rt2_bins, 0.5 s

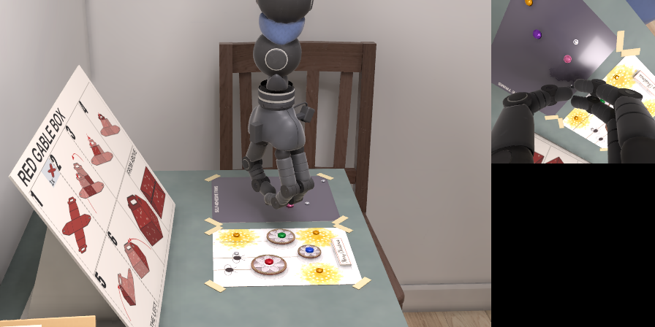R 535 -570 836, -1 0 -100, 9 100 0, 0, tips 0 -12 159, 15 11 160, -15 7 159. Base. Camera 1353 212 1426, -63 -66 -42, -73 69 1

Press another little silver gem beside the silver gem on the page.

0 211 158 124 128 128 128 255 128 127 128 128 129 128 128 128 128 128 128 128
